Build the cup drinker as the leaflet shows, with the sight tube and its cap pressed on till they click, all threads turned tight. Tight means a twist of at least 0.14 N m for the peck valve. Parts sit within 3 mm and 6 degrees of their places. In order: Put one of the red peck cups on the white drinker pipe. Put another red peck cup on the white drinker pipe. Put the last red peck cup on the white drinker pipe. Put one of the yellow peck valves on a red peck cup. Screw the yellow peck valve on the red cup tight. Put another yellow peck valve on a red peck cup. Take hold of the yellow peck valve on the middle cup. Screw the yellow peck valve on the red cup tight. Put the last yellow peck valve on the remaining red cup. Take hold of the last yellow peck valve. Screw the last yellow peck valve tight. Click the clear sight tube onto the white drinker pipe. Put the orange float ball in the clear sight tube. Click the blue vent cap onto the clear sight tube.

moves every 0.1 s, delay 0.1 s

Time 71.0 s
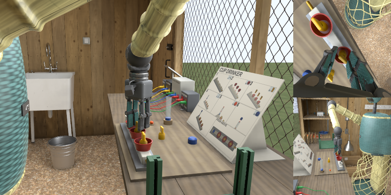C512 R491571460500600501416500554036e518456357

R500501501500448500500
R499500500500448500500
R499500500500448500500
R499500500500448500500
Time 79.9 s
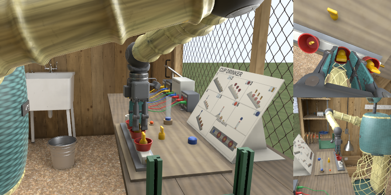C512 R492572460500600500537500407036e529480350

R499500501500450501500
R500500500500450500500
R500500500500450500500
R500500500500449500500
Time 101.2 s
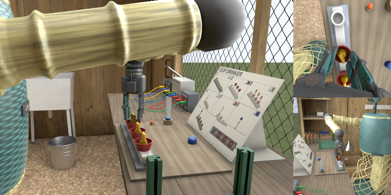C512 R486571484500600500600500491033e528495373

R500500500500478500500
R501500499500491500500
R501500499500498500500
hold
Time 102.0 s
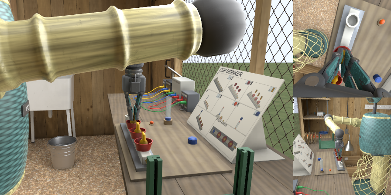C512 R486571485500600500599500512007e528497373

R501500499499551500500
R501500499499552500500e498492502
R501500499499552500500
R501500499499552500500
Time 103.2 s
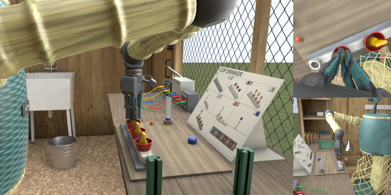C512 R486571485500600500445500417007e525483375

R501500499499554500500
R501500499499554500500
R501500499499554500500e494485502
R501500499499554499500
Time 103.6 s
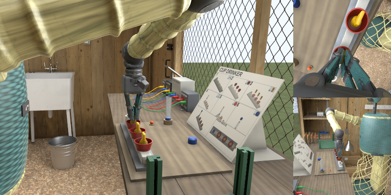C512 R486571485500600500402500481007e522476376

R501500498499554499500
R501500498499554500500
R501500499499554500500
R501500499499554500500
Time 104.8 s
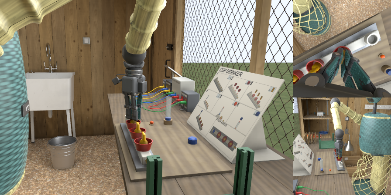C512 R486572485500600500562500579007e505448385

R501499500499549500500
R501499500499532499500e477480512
R500499500500511499500e485488508
R500500499500495500500
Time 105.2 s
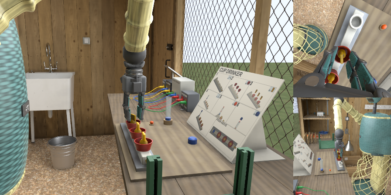C512 R486572485500600500596500530036e494438391

R500500499500482500500
R501500500500471500500
R500500500500460500500
R499500500500450500500
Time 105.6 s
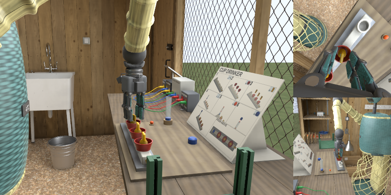C512 R486571485500600500581500559036e497440390

R500501500500445500500
R500501500500444501500
R500500500500445501500
R499500500500446500500
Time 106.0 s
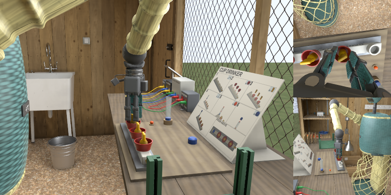C512 R486571485500600500511500599036e508452384

R499500500500446500500e514521494
R499501500500446500500
R500500500501448500500
R500500500500448500500
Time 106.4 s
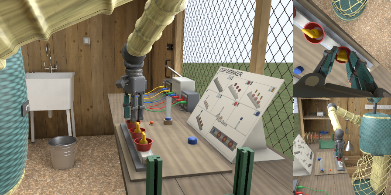C512 R486571485500600499435501576036e515462380

R500500500500447500500
R499501500500447500500
R500501500500448500500
R500500500500448501500
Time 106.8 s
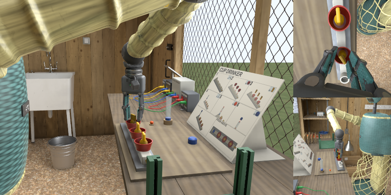C512 R486572485501600500400501507036e520471377

R500500500500448501500
R500500500500448500500
R499500500500447500500
R499500500500447500500
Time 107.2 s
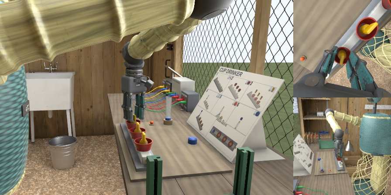C512 R486571485500600500425500434036e524479375

R500500500501448500500
R500501500500448500500
R500500500500449500500
R500500501500450500500
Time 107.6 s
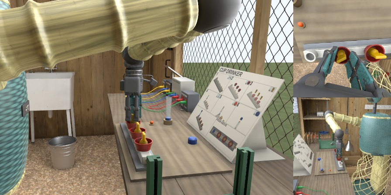C512 R486572485500600500494500400036e526485374

R500500500500450500500
R499500500500450500500
R499500500500449500500
R500500500500450500500
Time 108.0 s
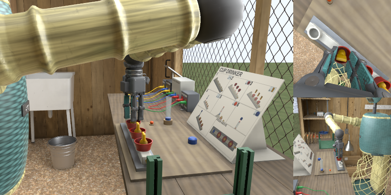C512 R486571485500600500565500424036e527490373

R500500500500450500500
R500500500500450500500
R499500500500452500464
R499500500500459500500e502510499
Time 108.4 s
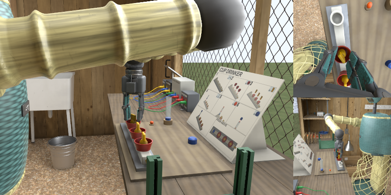C512 R486571485500600500599500489036e528494373

R500500500500470500500
R501500500500484500500
hold
hold
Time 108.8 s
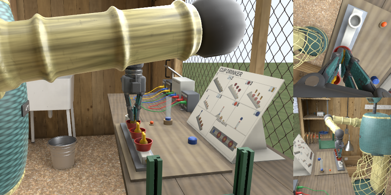C512 R486571485500600500596500527007e528497373

R500500500500521500500
R500500500500543500500
R500500500500551500500
R501500500500551500500
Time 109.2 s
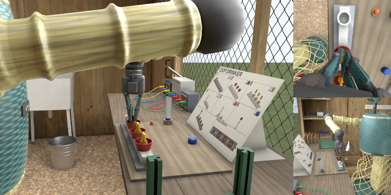C512 R486571485500600500599500487007e528495373

R501500500500552500500e498492501
R501500500500552499500
R501500500500552499500
R502500500500552500500
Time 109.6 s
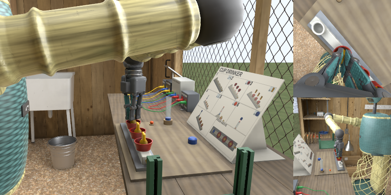C512 R486572485500600500563500422007e527491373

R502500500499552500500
R502500500499552499500e497489502
R502500499500552499500
R502500499500552499500
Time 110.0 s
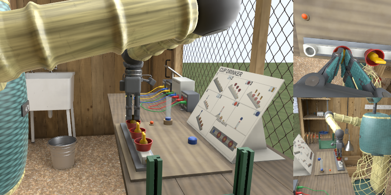C512 R486572485500600500492500400007e526487374

R502500499499553499500
R502500499499553500500
R502500498499553500500
R502500498499554499500
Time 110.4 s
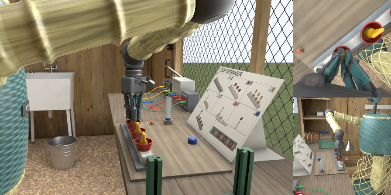C512 R486572485500600501424500435007e524481375

R502500498499554499500
R501500498499554500500
R501500498499555500500
R501500498499555500500
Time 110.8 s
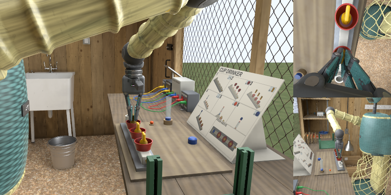C512 R486572485500600501400500509007e521474376

R501500498499545500500
R501500498499530500500
R500500498499521500500
R500500498499519500500
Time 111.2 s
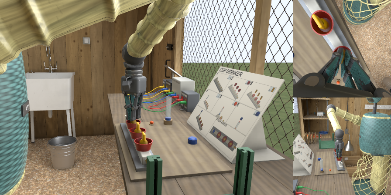C512 R486572485500600501421500561007e518467378

R500500498499519500500
R500500498499519500500
R500500498499521500500e497494502
R500500498499533500500
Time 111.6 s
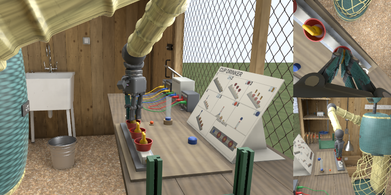C512 R486572485500600501440500580007e516463379

R500499498499547500500
R500499499499554500500
R500499499499556500500
R500499499499556500500
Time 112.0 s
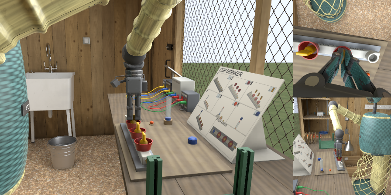C512 R486572485500600500505500600007e512456382

R500499499499555500500
R500499500499556500500
R500499500500557500529
R500499500500547500500
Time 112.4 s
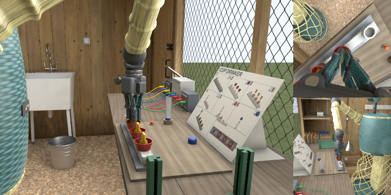C512 R486572485500600500578500562008e503445387

R500499500500530500500e476480512
R500499500500511500500
R500499500500495500500e497499502
R501500500500481500500
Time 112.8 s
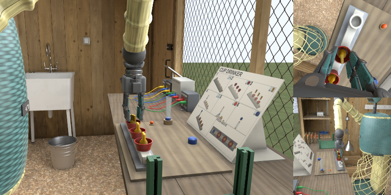C512 R486572485500600500595500531036e494437392

R501500500500471500500
R500500500500461500500
R499501500500451500500
R500501500500446500500
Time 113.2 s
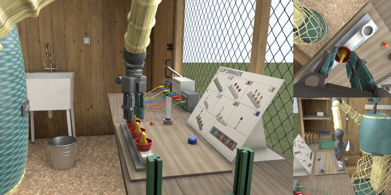C512 R486572485500600500569500573036e500442389

R500501500500444500500
R500500500500445500500
R499500500500446500500
R500500500500447500500
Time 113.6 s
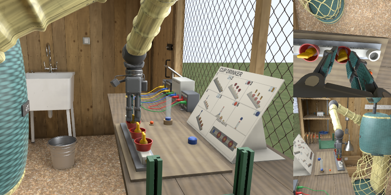C512 R486572485500600500492500600036e510455383

R499501500500447500500
R499500500500447500500
R500500499500447500500
R500500500500447500500
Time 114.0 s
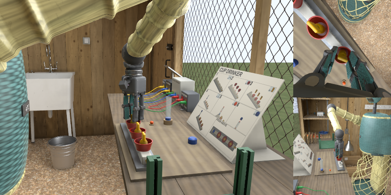C512 R486572485501600500423501563036e517465379

R500501500500446501500
R500500500500450501464
R500500500500460500500
R499500500500472500500
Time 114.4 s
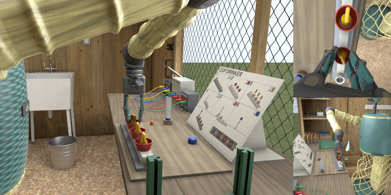C512 R487572485500600500400500492030e521474376

R500500500500486500500
hold
hold
hold
hold
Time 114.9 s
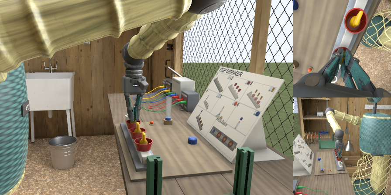C512 R486572485500600500403500474007e522476376

R500500500500513499500
R500500500500525499500
R501500500500524500500
R500500500500496500500
